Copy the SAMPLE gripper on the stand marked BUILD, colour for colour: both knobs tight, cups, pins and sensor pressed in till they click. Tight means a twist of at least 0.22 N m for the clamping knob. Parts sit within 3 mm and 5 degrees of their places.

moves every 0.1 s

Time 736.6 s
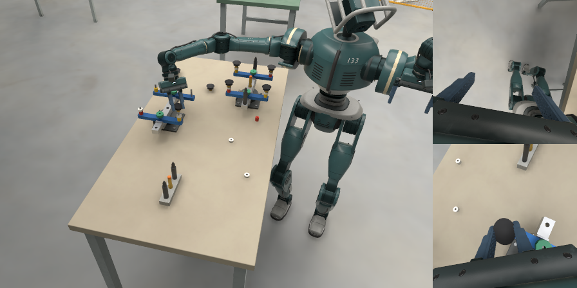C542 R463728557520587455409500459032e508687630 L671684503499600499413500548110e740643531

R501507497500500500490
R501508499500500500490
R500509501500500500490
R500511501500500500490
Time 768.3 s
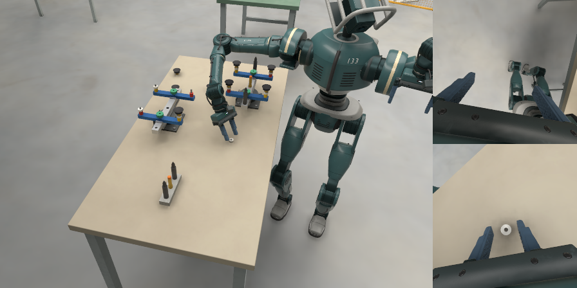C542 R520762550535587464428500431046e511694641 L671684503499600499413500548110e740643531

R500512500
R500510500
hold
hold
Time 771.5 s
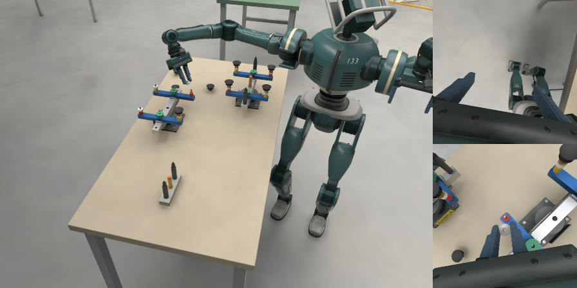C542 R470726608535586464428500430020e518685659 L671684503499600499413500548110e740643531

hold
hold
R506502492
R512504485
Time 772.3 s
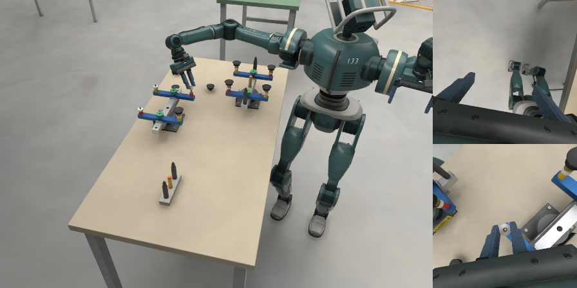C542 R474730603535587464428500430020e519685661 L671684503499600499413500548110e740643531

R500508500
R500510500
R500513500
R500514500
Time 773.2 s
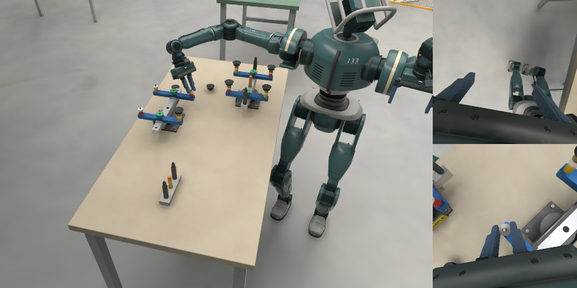C542 R474735603535586464428500430020e519685661 L671684503499600499413500548110e740643531

R500501500500500500540
R500501500500500500540
R500500500500500500535
hold
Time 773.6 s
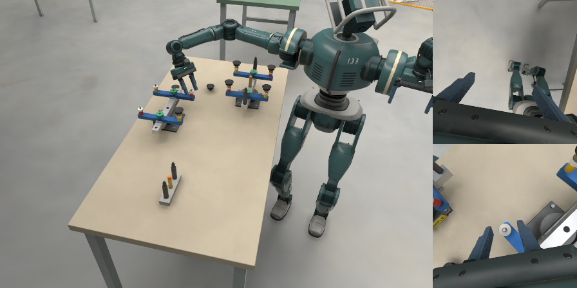C542 R474736603535586464428500430051e519685661 L671684503499600499413500548110e740643531

hold
hold
hold
R500498501
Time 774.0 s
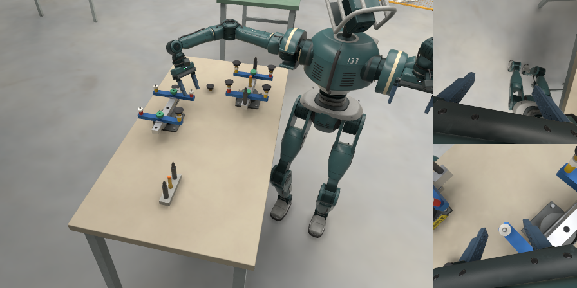C542 R474736603535586464428500430068e519685661 L671684503499600499413500548110e740643531

R503487508500501500500e505501509
R507476517500502500500e510499515
R511476527500503500500e516496522
R514485533501503500500e521494526
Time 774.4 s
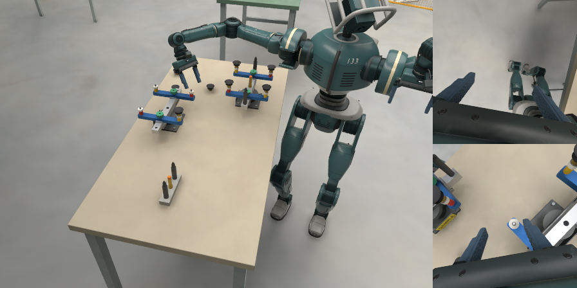C542 R476729608534586463427499432068e523684667 L671684503499600499413500548110e740643531

R516500537500504500500e524495528
R517515540500504499500
R518525541500504499500
R517528540500504500500
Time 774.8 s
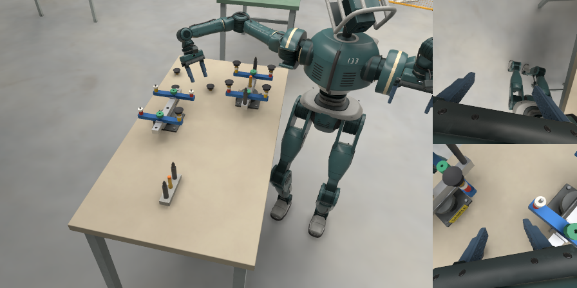C542 R484733626532587461422500437068e535682678 L671684503499600499413500548110e740643531

R517529539500504500500
R517530539500503500500
R516530539500503500500
R516529538500504500500e520506513
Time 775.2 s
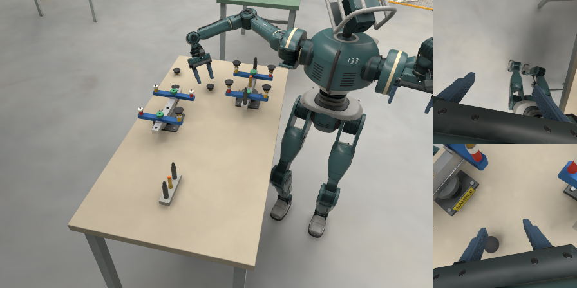C542 R491746642529586459419499441068e545681686 L671684503499600499413500548110e740643531

R514524533501504500500
R510518525
R506510513500501500500
R502503504
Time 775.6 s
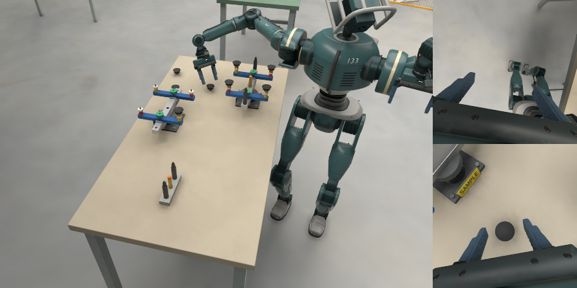C542 R496753653528587458417500444068e551683689 L671684503499600499413500548110e740643531

hold
hold
R500508501
R501516502
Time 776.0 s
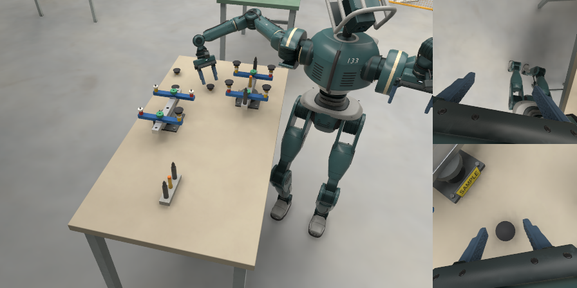C542 R496755653528586458417499445068e550683689 L671684503499600499413500548110e740643531

R501521501
R501521500
R501517500501500500500
R500512501
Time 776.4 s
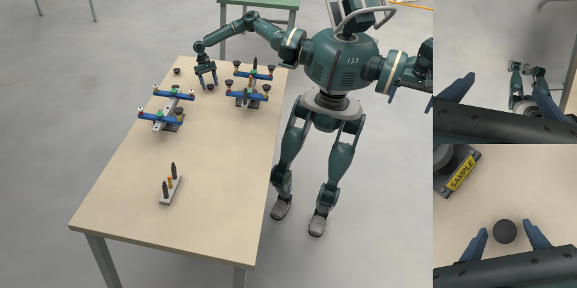C542 R496762653528586458417500444068e549686688 L671684503499600499413500548110e740643531

R500506501
R500502500
hold
hold
R500500500500500500460
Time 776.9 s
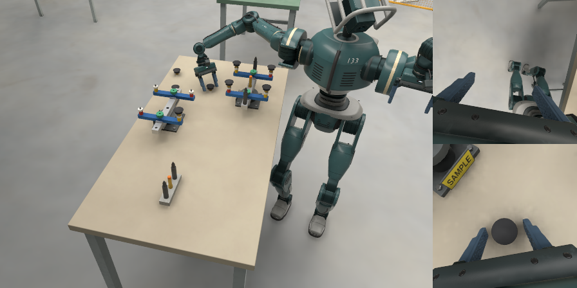C542 R496765653528587459417500445068e548686688 L671684503499600499413500548110e740643531

hold
hold
hold
hold
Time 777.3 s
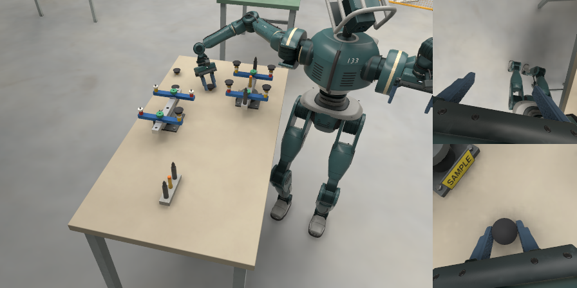C542 R496765653528587459417500445042e548686688 L671684503499600499413500548110e740643531

hold
R499498499
R497485493500503500500
R493472486500507500500
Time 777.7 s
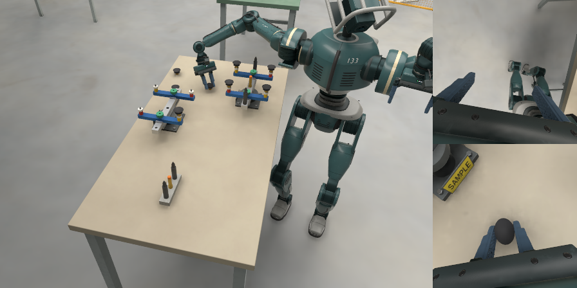C542 R495761651526587458415500447032e549686688 L671684503499600499413500548110e740643531

R487466475500512500500
R483466466499516500500
R480467461499518500494e495495497
R480467460500519500500
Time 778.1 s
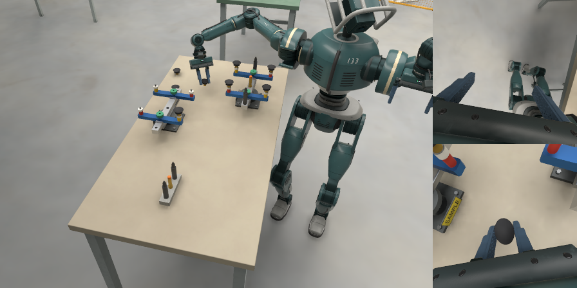C542 R488746637516587453405500468031e548682688 L671684503499600499412500548110e740643531

R480467460500520500500
R480467460499520500500
R479467461499519500500
R479468462500518500500
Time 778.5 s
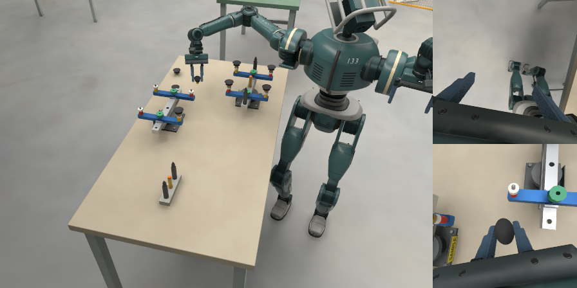C542 R479732621502587450400500496031e544678685 L671684503499600499413500548110e740643531

R483473468500516500500
R488480476499513500500
R493489487
hold
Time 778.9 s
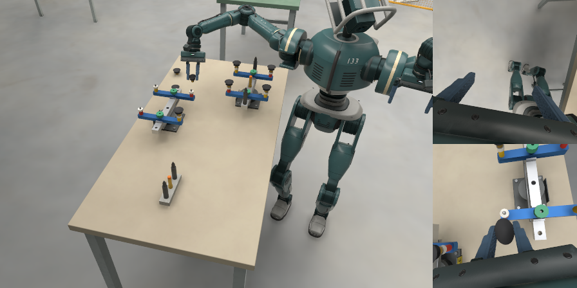C542 R475725612495587450401500510031e540675681 L671684503499600499413500548110e740643531

R499499500
hold
R500500499500500500490
R499502489
R498503480
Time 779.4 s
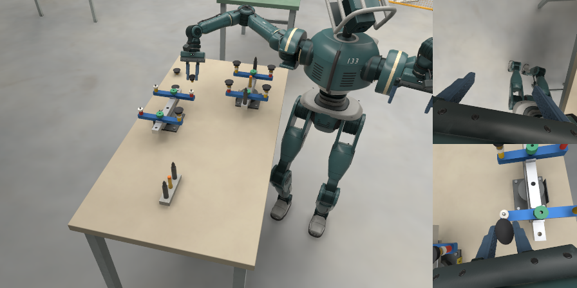C542 R474725611495586450401500510029e539675680 L671684503499600499413500548110e740643531

R497504478501500500490
R497504483500500500490
R499504489500500500490
R500504494
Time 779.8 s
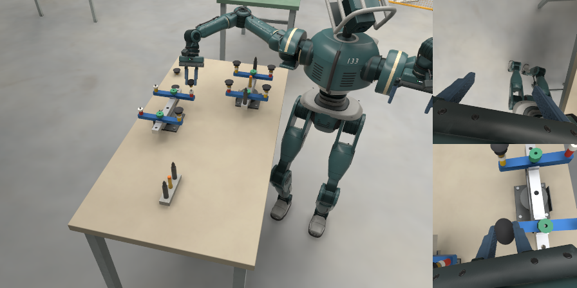C542 R473727603495587450401501510030e534676677 L671684503499600499413500548110e740643531

R500505497500500501490
R500507499500500501490
R500509500500500500490
R500510500500500500490
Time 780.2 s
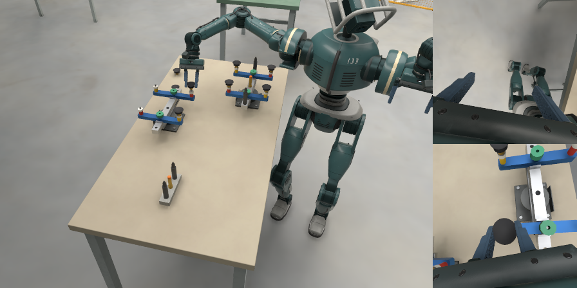C542 R473729602495587451401500510037e534676677 L671684503499600499413500548110e740643531

R500512500500500500490
R500512501500500500490
R500510501500500500490e499505500
R500510501501500499490
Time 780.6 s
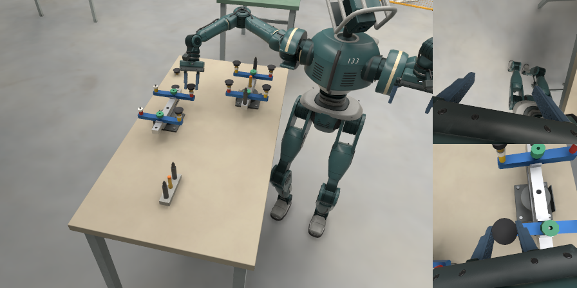C542 R473732602494586449401499511041e534677677 L672684503499600499413499548110e740643531

hold
hold
R500503501
R500498501
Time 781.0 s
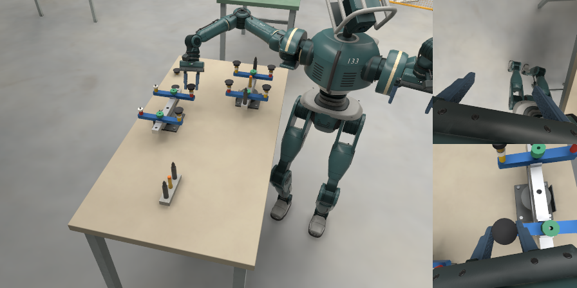C542 R473732602495586450401500511041e534678677 L672685503499600499412500548110e740643531

R500497501
hold
hold
R500497501500500500526
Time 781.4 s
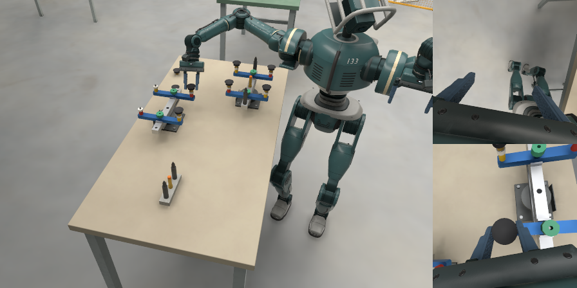C542 R473732602495587451401500510042e534677677 L671684503499600499413500548110e740643531

hold
hold
R500500500
hold
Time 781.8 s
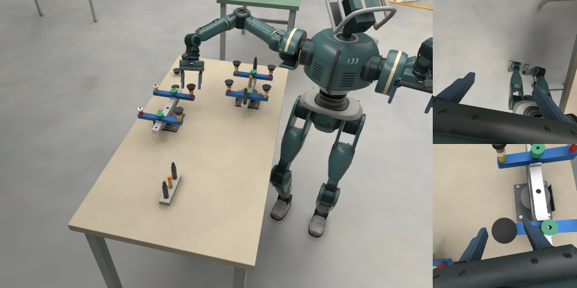C542 R473731603495587451401500511068e534677677 L671684503499600499413500548110e740643531

hold
R499493503500501500500
R498479507500503500500
R494473517500507500500
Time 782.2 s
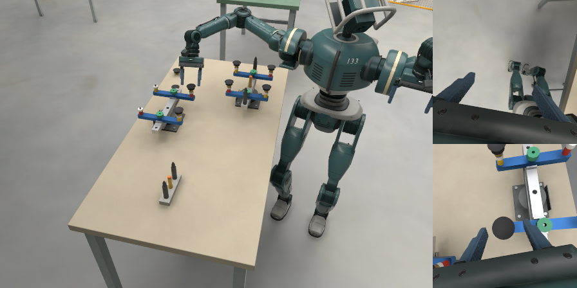C542 R473725605493587451401500514068e535677677 L671684503499600499413500548110e740643531

R491480528500511500500
R488493538500514500500
R485504545500517500500
R483512549500519500500
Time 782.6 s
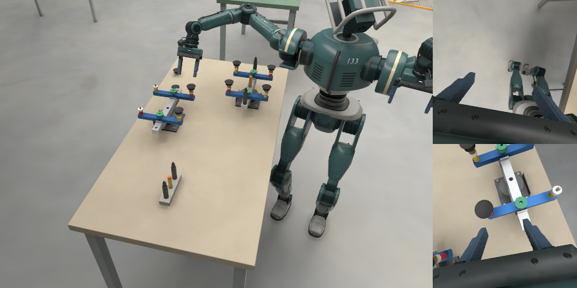C542 R468723619484587453405500532068e541674682 L671684503499600499413500548110e740643531

R483517550500520500500
R484520551500519500500
R484521551500519501500e511505508
R484521551500519501500
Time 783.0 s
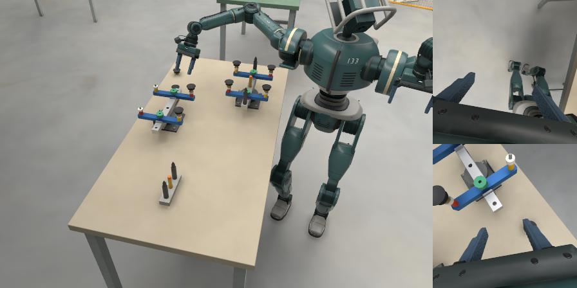C542 R460732643470586460420500560068e547674686 L671684503499600499413500548110e740643531

R484522551500519500500
R484521552501520500500
R484521552501520500500
R485521552501519500500
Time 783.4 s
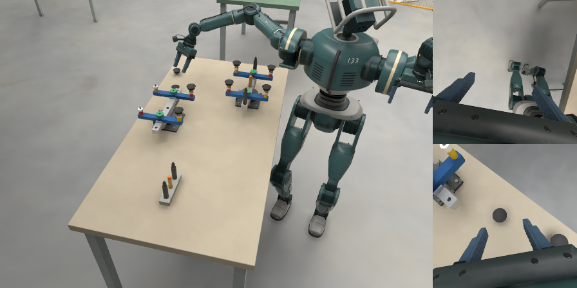C542 R454740662461587469438500578068e548676687 L671684503499600499413500548110e740643531

R485521551500519500500
R484520551500519501500
R484521551501519501500
R486519547501518500500
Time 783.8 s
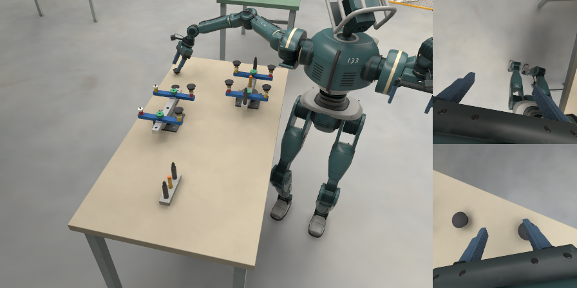C542 R448749684454586480462500592068e545681686 L671684503499600499413500548110e740643531

R489515538501515500500
R493509525500510500500
R496504511
hold
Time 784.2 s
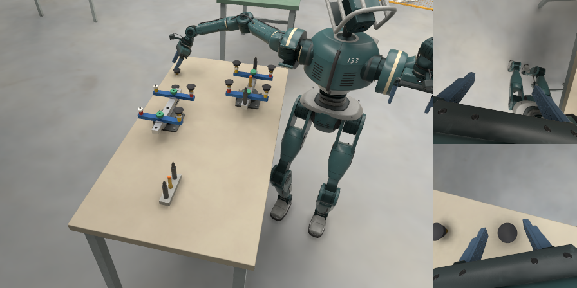C542 R445754696451587487476501597068e541686683 L671684503499600499413500548110e740643531

R500500500501500500500
hold
hold
R502508500
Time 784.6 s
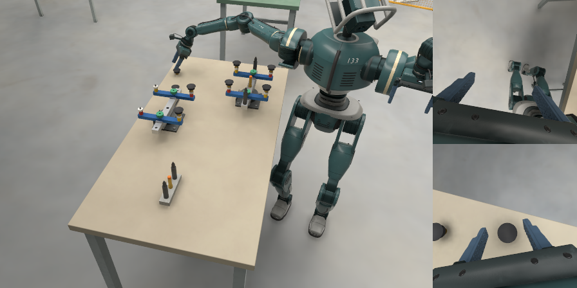C542 R445754696451587488476500597068e541685683 L671684503499600499413500548110e740643531

R503516501
R503521501
R502521501
R501518500
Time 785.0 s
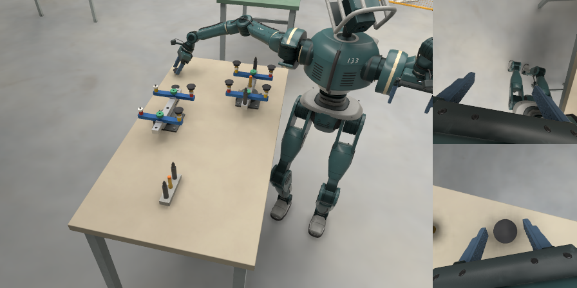C542 R446763696452587488476500597068e541689683 L671684503499600499413500548110e740643531

R500512500
R500506500
R500502500
hold
hold
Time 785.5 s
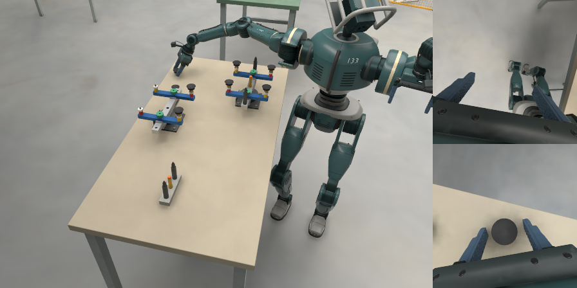C542 R446765696452587488476500597068e540691683 L671684503499600499413500548110e740643531

R500500500500500500460
hold
hold
hold
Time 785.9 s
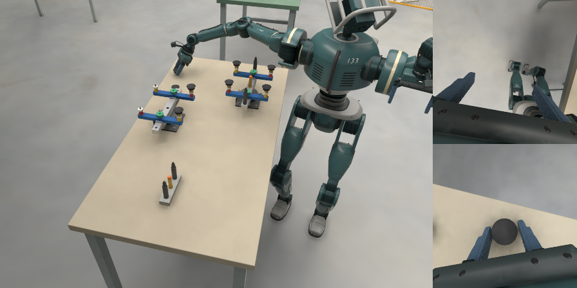C542 R446765696452587488476500597044e540691683 L671684503499600499413500548110e740643531

hold
hold
R500498499
R499488492500498500500
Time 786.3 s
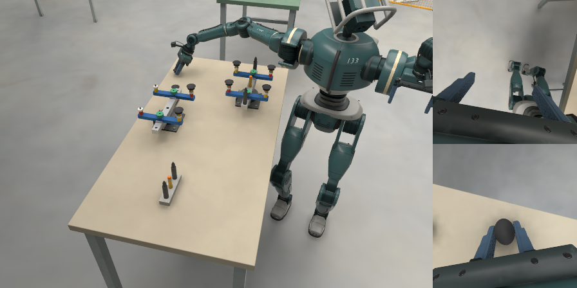C542 R446765696452587488476500597033e540691683 L671684503499600499413500548110e740643531

R498476483500495500500
R496473469500492500500
R494475457500489500495
R492477450500487500500
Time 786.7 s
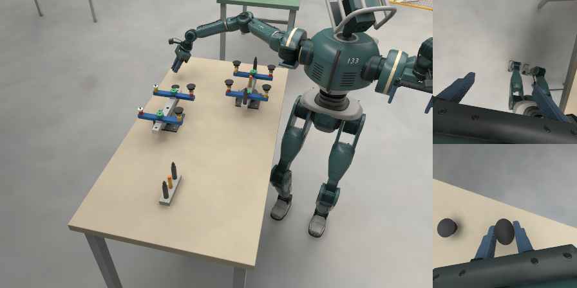C542 R444754684453587483466500594032e541684683 L671684503499600499412500548110e740643531

R492477449499486500500
R492476448499486500500
R493476448500486500500
R493477449500486500500
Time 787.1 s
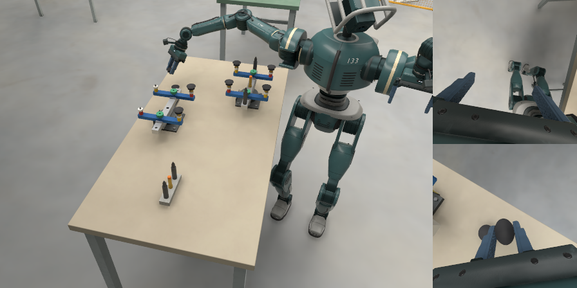C542 R441745665457587475449500586031e537680680 L671684503499600499413500548110e740643531

R493477449500486500500
R493476449500486500500
R493476449499486500500
R493477449499487500500
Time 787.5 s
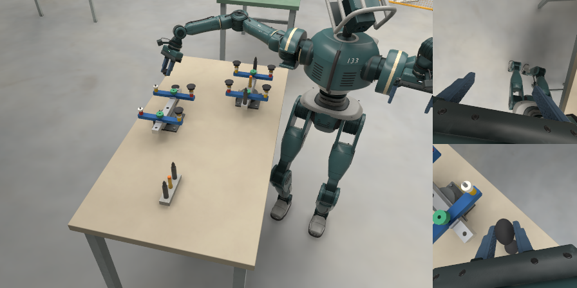C542 R438735643463587467433499574031e531680674 L671684503499600499413500548110e740643531

R493478451500487500500
R494481459500489500500
R495485469500492500500
R497492483500495500500
